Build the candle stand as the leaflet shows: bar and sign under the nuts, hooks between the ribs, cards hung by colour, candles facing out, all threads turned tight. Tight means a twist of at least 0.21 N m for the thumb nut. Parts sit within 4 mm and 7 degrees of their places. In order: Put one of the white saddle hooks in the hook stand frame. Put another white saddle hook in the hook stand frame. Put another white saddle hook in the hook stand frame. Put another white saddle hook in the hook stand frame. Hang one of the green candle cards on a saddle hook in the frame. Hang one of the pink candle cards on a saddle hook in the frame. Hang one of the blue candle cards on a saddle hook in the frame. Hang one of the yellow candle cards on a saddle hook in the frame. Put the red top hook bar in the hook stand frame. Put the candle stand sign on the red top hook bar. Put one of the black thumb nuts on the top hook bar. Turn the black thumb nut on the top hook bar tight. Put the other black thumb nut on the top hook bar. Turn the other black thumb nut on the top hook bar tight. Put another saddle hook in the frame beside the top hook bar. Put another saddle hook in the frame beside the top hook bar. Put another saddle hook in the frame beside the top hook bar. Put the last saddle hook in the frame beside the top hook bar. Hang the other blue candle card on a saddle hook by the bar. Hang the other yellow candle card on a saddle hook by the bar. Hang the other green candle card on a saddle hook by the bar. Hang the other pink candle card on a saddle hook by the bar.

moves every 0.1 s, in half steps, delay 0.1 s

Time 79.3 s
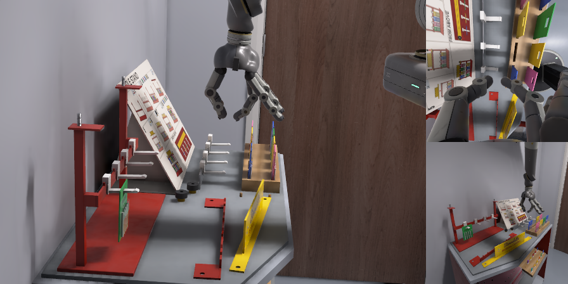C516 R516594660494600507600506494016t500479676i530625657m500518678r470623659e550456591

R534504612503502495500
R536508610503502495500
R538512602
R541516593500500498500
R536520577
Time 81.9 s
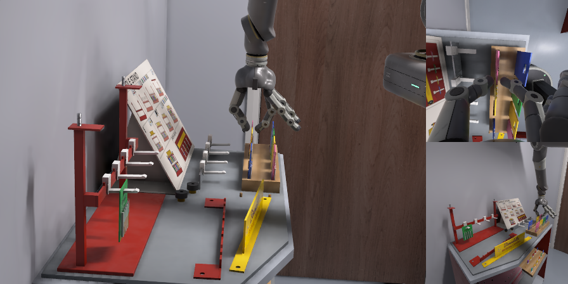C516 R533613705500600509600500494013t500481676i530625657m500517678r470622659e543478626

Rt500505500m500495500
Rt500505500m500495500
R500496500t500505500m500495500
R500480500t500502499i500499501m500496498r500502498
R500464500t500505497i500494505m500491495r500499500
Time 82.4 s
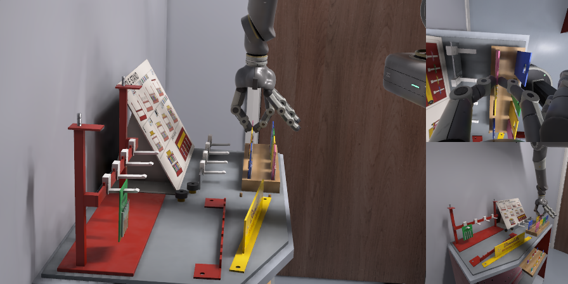C516 R533613705500600509600500494000t500487676i530625657m500511678r470622659e543477626

R500456500t500509495i500493506m500486492r500495504
R502458500i500493506m500487494r500493506
R500474500t500509496i500492506m500487494r500494505
R500492498i500492506r500495503
Ri500492506r500495503
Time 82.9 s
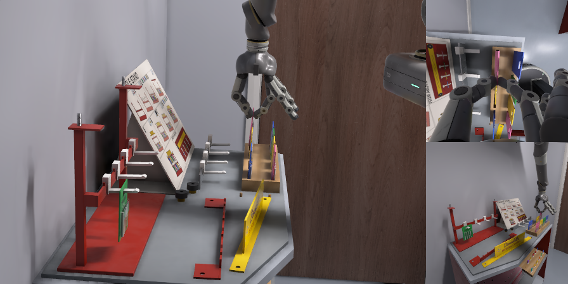C516 R533604705500600509600500494000t500489675i530618663m500509677r470614666e545472623

Ri500492505
R500496500i500492505
R498480501
R496460499i500493504r500505497
R491434494
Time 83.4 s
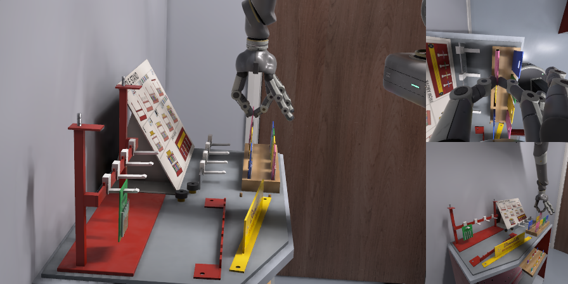C516 R532601705500600509600500494000t500489675i530605672m500509677r470603674e546471623

R488418483
R481422460501500502500i500497501e525446451
R477440434501500504500e525446440
R474466413499500504500i500497501e520456435
R473490402500502506500i500496501
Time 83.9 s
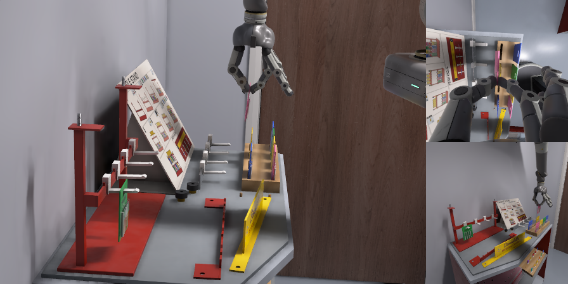C516 R528583696498600510600503494000t500489675i530598675m500509677r470608671e551458611

R471506394500502506500
R471510385500500506500
R471510384500500508500
R471510384498502508500
R471510384498502508500
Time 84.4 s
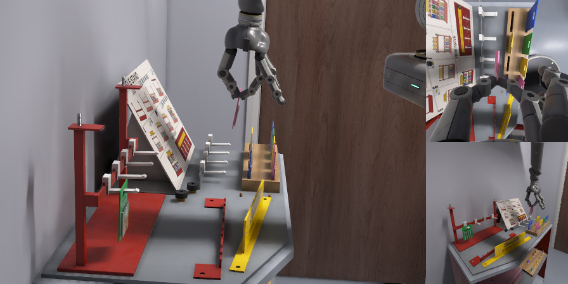C516 R520583666491599511599510493000t500489675i530594676m500509677r470608670e557449591

R471512384500500508500
R471510384500500508500
R471510384500500508500
R470510383500500508500
R470512383500500508500
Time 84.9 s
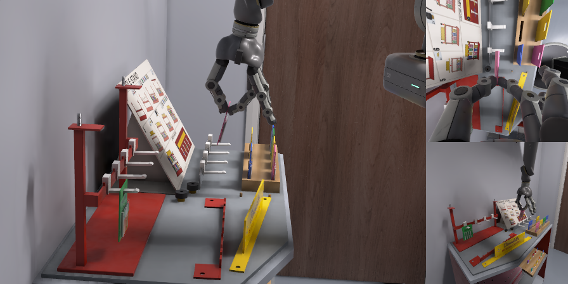C516 R512586634483598511598517492000t500489675i530594676m500509677r470608670e564445574

R471512384500502508500
R471510384500502508500
R471510384500500508500
R469512385500500508500
R466514388500500506500
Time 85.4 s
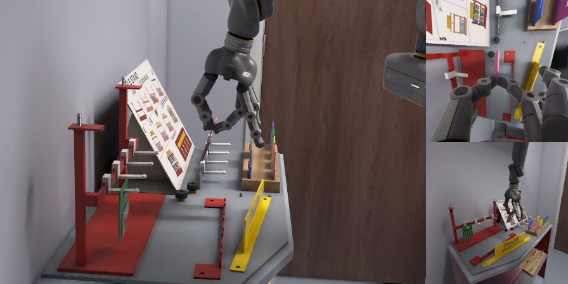C516 R504589601476596512596525491000t500489675i530594676m500509677r470608670e571447555

R463516394500500506500e515532432
R457520401499500506500e510538436
R453522408499500506500e505546437
R449526415e500552442
R448528421e495556447
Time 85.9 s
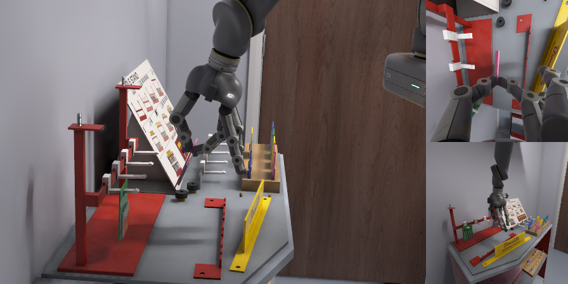C516 R493594572471595512595530490000t500489675i530594676m500509677r470608670e575457535

R446530429500500502500e489560454
R446528437e487558462
R454524451e488548474
R469516467e491532485
R484508483e495514495
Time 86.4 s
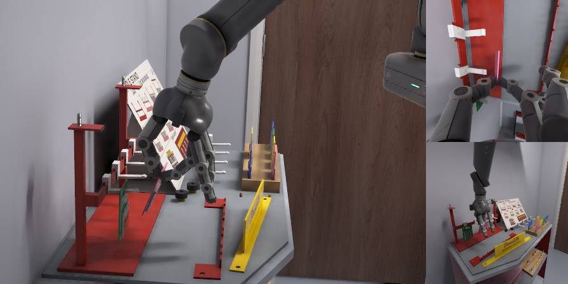C516 R479602553470595513595531490000t500489675i530594676m500509677r470608670e573474522

Re498500501
hold
hold
hold
hold
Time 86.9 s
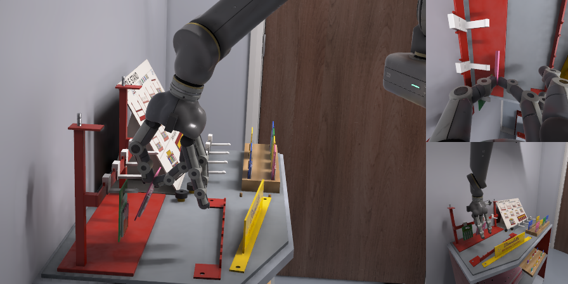C516 R476603551470595512594531490000t500489675i530594676m500509677r470608670e572476522

hold
R490498500502500500500
R478498499504500499500
R471498499504500499500
R468500502
R468500504
